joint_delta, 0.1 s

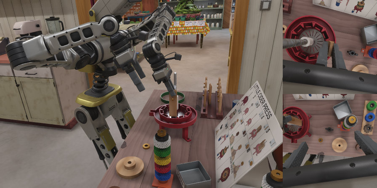R joints 144 72 -121 113 -72 78 10, 426 -296 1126, 37 20 -91, 48 -87 0, 110. L joints 120 -10 -116 86 -82 70 106, 452 -84 999, 41 10 -91, 25 -97 0, 11. Torso joints 408. Base. Camera 802 -896 1394, -49 77 -41, 86 51 -6

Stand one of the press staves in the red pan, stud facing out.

L492497493501492493507497 B500500500
